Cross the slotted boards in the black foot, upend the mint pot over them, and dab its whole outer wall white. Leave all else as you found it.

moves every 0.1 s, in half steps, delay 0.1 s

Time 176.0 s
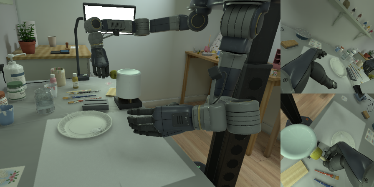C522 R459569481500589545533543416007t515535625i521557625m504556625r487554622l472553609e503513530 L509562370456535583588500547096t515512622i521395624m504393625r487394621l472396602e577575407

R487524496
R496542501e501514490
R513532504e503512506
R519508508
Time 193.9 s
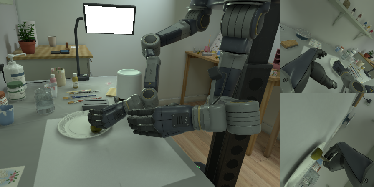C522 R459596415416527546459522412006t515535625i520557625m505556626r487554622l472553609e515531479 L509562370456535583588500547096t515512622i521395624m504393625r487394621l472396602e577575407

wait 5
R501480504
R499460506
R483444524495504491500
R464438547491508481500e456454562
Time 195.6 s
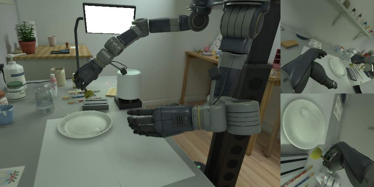C522 R437576462457577548453527416006t515535625i520557625m505556626r487554622l472553609e503512529 L509562370456534583588500547096t515512622i521395624m504393625r487394621l472396602e577575407

R506478624482518456500
R520480622482518456500e531494581
R535480616482520454500
R547480613482520454500
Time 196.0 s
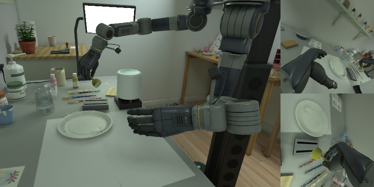C522 R441573485487590541452530418006t515535625i520557625m505556626r487554622l472553609e507512543 L509562370456535583588500547096t515512622i521395624m504393625r487394621l472396602e577575407

R558484605482520454500
R561486599482520456500e537504554
R554490578485516464500
R541492555490512473500
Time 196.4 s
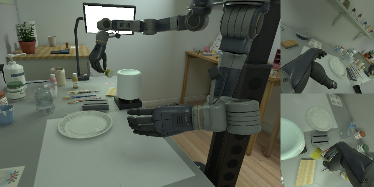C522 R455569508524594526451535420006t515535625i520557625m505556626r487554622l472553609e518513559 L509562370456535583588500547096t515512622i521395624m504393625r487394621l472396602e577576407

R524496527496506484500
R509498509499502494500
R504500499
hold
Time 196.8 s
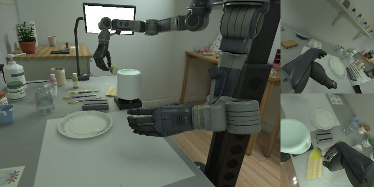C522 R458568512531592523451536421006t515535625i520557625m505556626r487554622l472553609e519513561 L509562370456535583588500547096t515512622i521395624m504393625r487394621l472396602e577576407

Rt501519493i500487495
hold
hold
hold
hold
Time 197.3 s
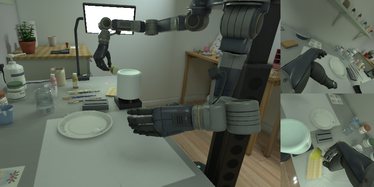C522 R458568512531592523451537421006t515535625i522557625m505556626r487554622l472553609e519513561 L509562370456535583588500547096t515512622i521395624m504393625r487394621l472396602e577576407

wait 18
R506500497
R522500481500502500500
R536500467500504500500
R538498469
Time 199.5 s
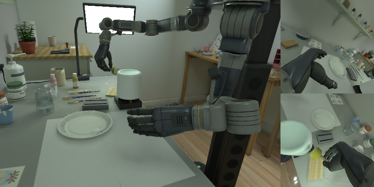C522 R462569508532592523450537422006t515535625i522557625m505556626r487554622l472553609e520514562 L509562370456535583588500547096t515512622i521395624m504393625r487394621l472396602e577576407

R527498478
R507500495
R491504507
R491524507e495506493
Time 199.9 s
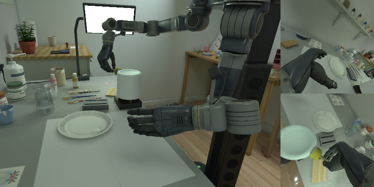C522 R464569506532592523450537422006t515535625i522557625m505556626r487555622l472553609e521515562 L509562370456535583588500547096t515512622i521395624m504393625r487394621l472396602e577576407

R498544502t503519493m499497499r501497499e499514494
R511532494
R517508490
R506498499
